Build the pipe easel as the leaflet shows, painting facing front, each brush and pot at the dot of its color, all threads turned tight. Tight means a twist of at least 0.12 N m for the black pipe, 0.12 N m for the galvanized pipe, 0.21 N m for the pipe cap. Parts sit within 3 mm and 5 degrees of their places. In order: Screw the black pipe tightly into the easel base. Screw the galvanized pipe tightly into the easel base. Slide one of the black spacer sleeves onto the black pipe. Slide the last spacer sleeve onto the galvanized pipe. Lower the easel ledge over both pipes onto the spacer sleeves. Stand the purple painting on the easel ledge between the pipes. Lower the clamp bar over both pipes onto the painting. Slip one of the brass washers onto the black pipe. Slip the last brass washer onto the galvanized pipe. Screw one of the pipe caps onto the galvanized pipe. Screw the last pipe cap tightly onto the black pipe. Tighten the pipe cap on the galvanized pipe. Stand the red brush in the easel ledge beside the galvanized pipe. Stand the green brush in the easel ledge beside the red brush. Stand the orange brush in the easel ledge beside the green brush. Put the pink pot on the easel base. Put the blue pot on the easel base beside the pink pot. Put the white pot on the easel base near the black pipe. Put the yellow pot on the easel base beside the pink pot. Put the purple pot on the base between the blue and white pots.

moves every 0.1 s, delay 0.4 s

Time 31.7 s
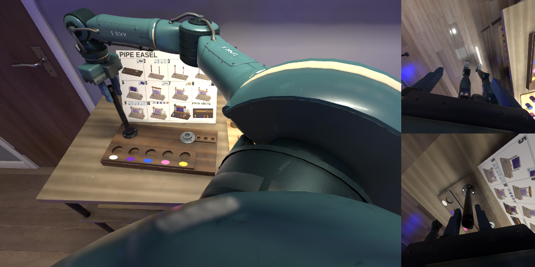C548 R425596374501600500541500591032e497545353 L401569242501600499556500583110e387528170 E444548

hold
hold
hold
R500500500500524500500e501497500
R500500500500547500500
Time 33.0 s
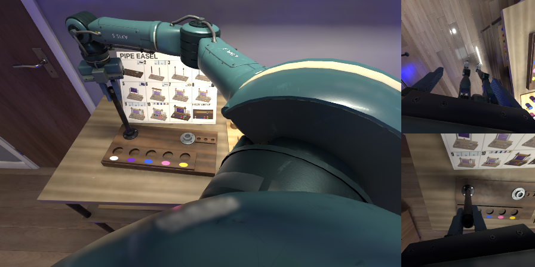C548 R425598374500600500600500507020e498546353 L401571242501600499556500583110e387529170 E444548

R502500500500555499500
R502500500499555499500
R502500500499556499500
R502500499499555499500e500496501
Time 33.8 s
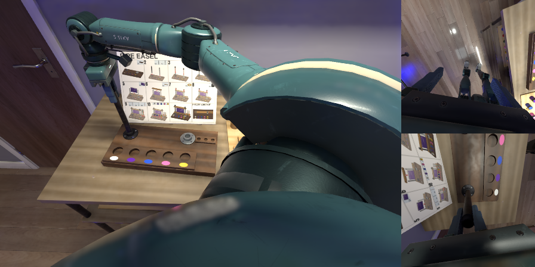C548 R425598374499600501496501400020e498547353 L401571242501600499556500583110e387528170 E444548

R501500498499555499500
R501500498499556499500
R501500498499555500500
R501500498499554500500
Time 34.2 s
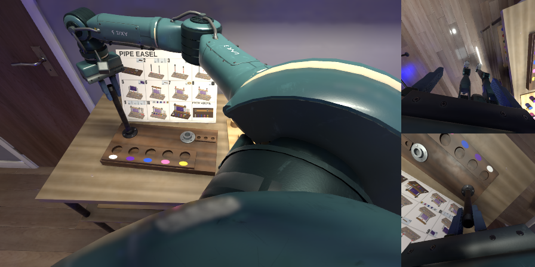C548 R425596374499600502423500436020e498544354 L401569242500600499556500583110e387528170 E444548

R500500498499556500500
R500500498499556500500
R500500499499555500500
R500500499499555500500
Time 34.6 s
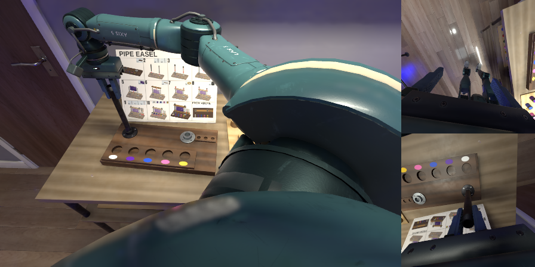C548 R425596374500600502401500514020e498544353 L401569242501600499556500583110e387528170 E444548

R500500499499555500500
R500500499499551500500
R500500499499532500500
hold
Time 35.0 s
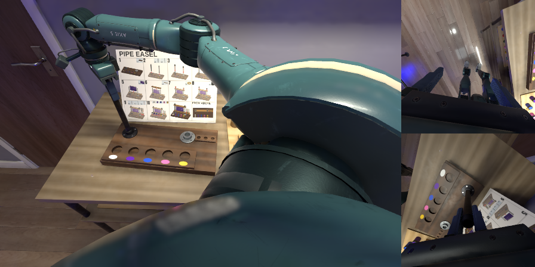C548 R425596374501600501445499584020e497545353 L401569242501600499556500583110e387528170 E444548

hold
hold
R500499500499500501512
hold
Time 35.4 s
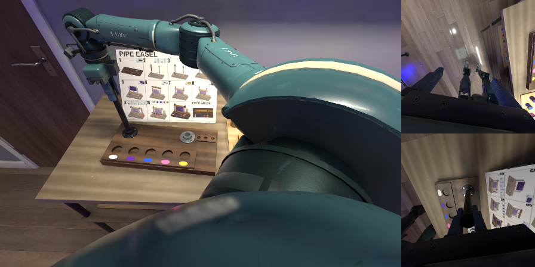C548 R425596374501600501502499600020e497546353 L401569242501600499556500583110e387528170 E444548

R500500500
hold
hold
hold
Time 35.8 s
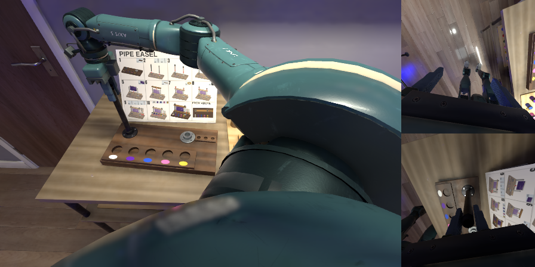C548 R425596374501600500502500600030e497546353 L401569242501600499556500583110e387528170 E444548

R500500500500478500500
R500500500500455500500
R500500500500447500500
R500500499500447500500
R500500499500447501500
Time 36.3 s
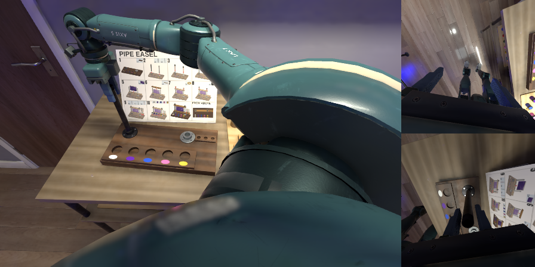C548 R425596374500600500498500600032e497546353 L401569242501600499556500583110e387528170 E444548

R500500500500446501500
R500500501501447500500
R500500500501447500500
R500500499500447501500
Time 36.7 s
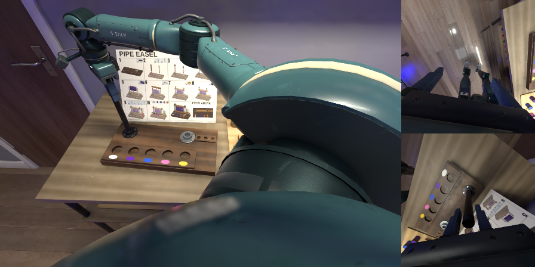C548 R425596374501600500427501568032e497545353 L401569242501600499556500583110e387528170 E444548

R501500500500451501500
R501500501500469500500
hold
R499500500500498500500
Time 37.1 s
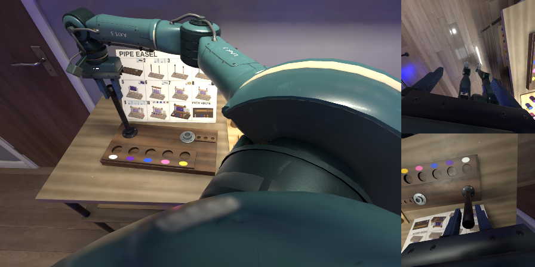C548 R425596374500600501400500494032e498545353 L401569242501600499556500583110e387528170 E444548

hold
hold
R500500500500501500468
hold
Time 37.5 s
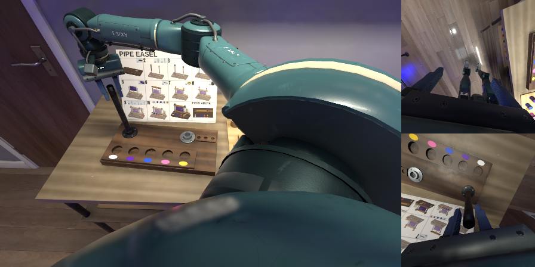C548 R425596374500600501409500458032e498545354 L401569242501600499556500583110e387528170 E444548

hold
hold
hold
hold
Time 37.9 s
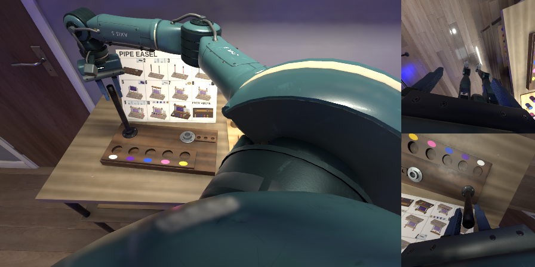C548 R425596374500600501409500458025e498545354 L401569242501600499556500583110e387528170 E444548

R500500500500524500500
R500500500500548500500
R500500500500556500500
R500500500500556499500
R500500500500556499500
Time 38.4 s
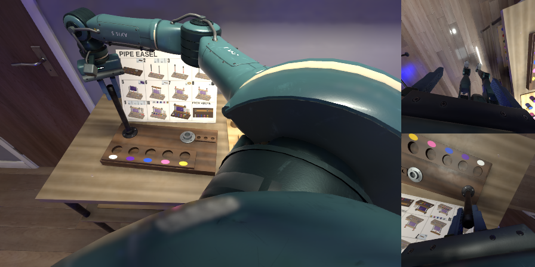C548 R425596374500600501408500462020e498545353 L401569242501600499556500583110e387528170 E444548

R501500500500555499500
R501500500500543499500
R501500500499530499500
R501500500499524499500
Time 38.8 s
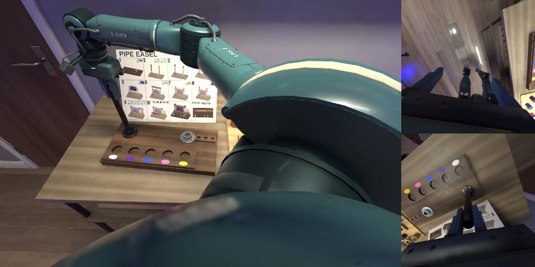C548 R424596374500600501410500544020e498546353 L401569242501600499556500583110e387528170 E444548

R501500499500522499500
R500500499500514499500
R500500499499506500500
hold
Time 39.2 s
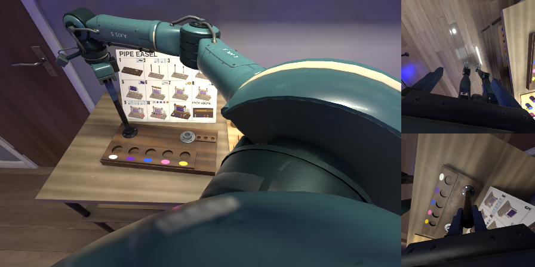C548 R425596374500600501449500586020e497546353 L401569242501600499556500583110e387528170 E444548

hold
R500500499499501500514
hold
R500500500
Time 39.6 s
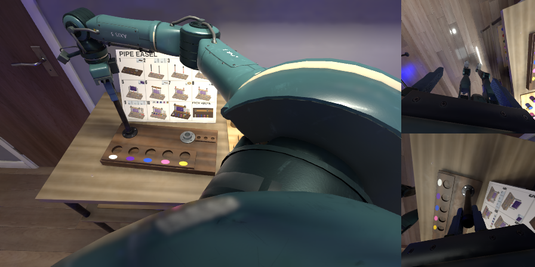C548 R425596374501600501464499593020e497546353 L401569242501600499556500583110e387528170 E444548

R500500500500500500500
hold
hold
hold
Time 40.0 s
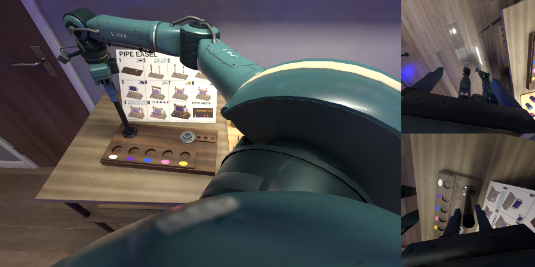C548 R425596374501600500465500594034e497546353 L401569242501600499556500583110e387528170 E444548

R500489500500500500506
R500478500
R500469500e499483500
R503467500
R519469503500501500500
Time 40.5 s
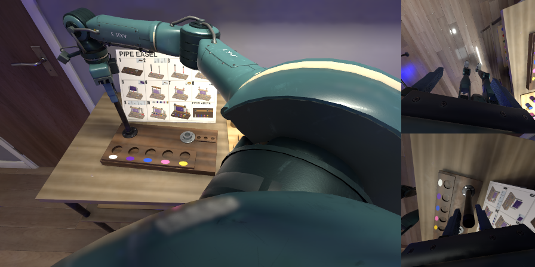C548 R425596374501600500465500594034e497546353 L401569242501600499556500583110e387528170 E444548

R537476506500503500500
R551485509499505500500
R559493509499506500500
R562498509500506500500
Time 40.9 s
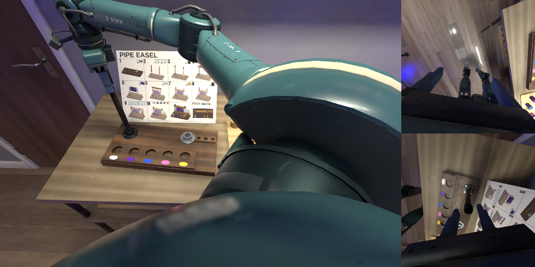C548 R425585374500600500465500594040e497541353 L401570242501600499556500583110e387528170 E444548

R561500509500506499500
R562502510499507499500
R562502510499507500500
R562502510500507500500
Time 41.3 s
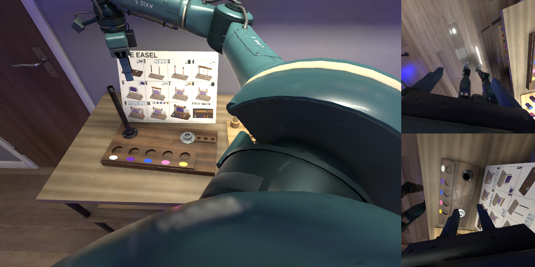C548 R446578377500600500471500596040e517540358 L401570242501600499556500583110e387528170 E444548

R560503509500508499500
R559503509500508499500
R560504510500507500500
R560504510499506500500e541503477
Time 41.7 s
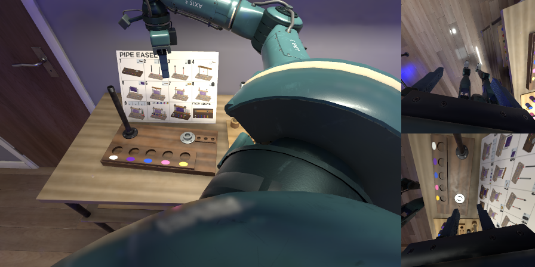C548 R473578382500600500481500598040e543541357 L401570242501600499556500583110e387528170 E444548

R559505509499506500500e537503477
R556506509500506499500e533502476
R553507508500505499500e527501478
R544509507500504500500e521500481
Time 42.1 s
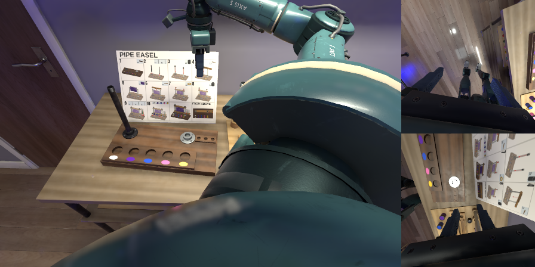C548 R500580386500600500492500600040e564541349 L401570242501600499556500583110e387528170 E444548

R534510506e515501486
R522510504500501499500
R511509502
R504505500
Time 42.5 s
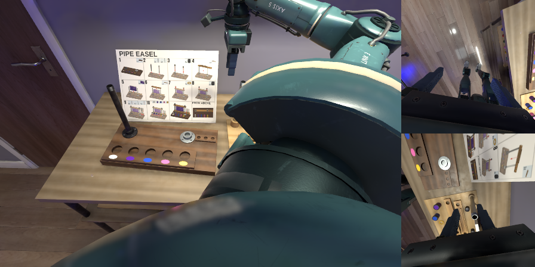C548 R525581390500600500501500600040e578541338 L401568242501600499556500583110e387528170 E444548

hold
R500500500
hold
hold
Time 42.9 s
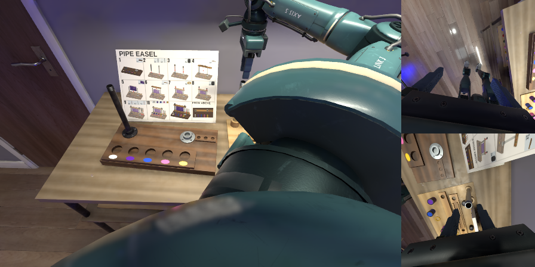C548 R535586392500600500503500600040e583541334 L401569242501600499556500583110e387528170 E444548

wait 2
R500508500500501500500
R500516501
R500524501
R500529500
R500527500
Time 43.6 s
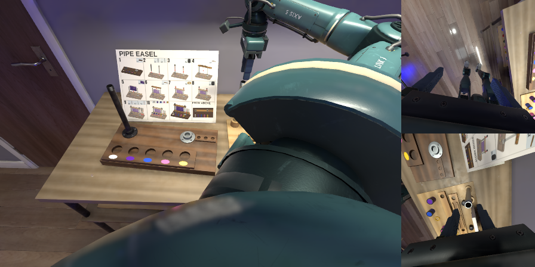C548 R536586392500600500503500600040e583541333 L401569242501600499556500583110e387528170 E444548

R500521500
R499515500
R499510500
R500505500
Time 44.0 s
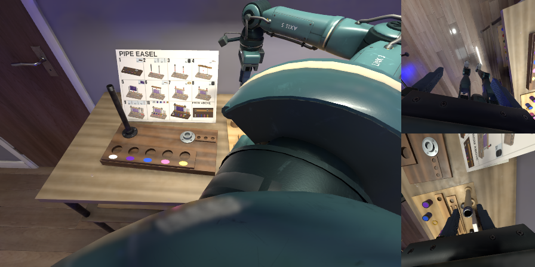C548 R536597392500600500504500600040e583541333 L401569242501600499556500583110e387528170 E444548

hold
hold
hold
R500500500500500501460
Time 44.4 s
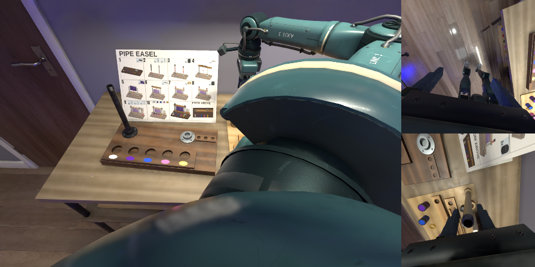C548 R535604392500600500504500600040e583540333 L401569242501600499556500583110e387528170 E444548

hold
R500500500500500500500
hold
hold
hold
